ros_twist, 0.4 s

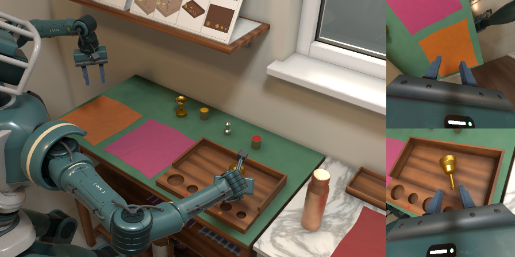R 412 -524 72, 60 36 -71, 52 -86 0, 40. L 430 101 210, 0 0 -100, -78 62 0, 44. Base. Camera -374 -1018 983, 62 51 -60, 63 -78 -2

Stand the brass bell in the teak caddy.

right_twist: {linear: {x: 0.050, y: 0.021, z: -0.053}, angular: {x: 0.00, y: 0.00, z: -0.02}}
right_gripper: {position: 0.040}
left_twist: {linear: {x: 0.000, y: 0.000, z: 0.000}, angular: {x: 0.00, y: 0.00, z: 0.00}}
left_gripper: {position: 0.044}
cmd_vel: {linear: {x: 0.000, y: 0.000}, angular: {z: 0.000}}
